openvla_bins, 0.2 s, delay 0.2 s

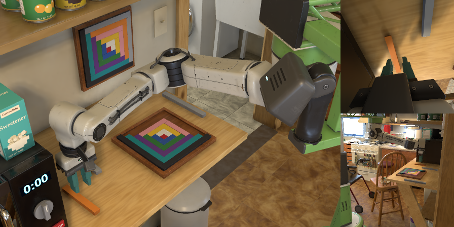R -246 192 1188, 1 80 60, 69 -43 57, 30. Base. Camera 1921, 0 -80 -60

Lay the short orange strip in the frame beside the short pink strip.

127 130 128 128 128 128 80 128 128 128
